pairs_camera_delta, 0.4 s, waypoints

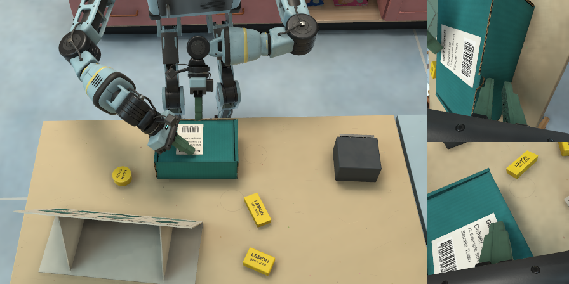R -68 23 1603, 71 53 47, -22 79 -57, 0. L -44 -77 1714, 0 98 19, 1 -19 98, 14. Base. Camera 1427, -1 -58 -82

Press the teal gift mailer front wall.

R: position x=+0 y=-8 z=+12 rotation rx=+0.3 ry=-0.3 rz=+0.2 | L: position x=+0 y=+0 z=+0 | base forward=+0 left=+0 turn_left=+0.0
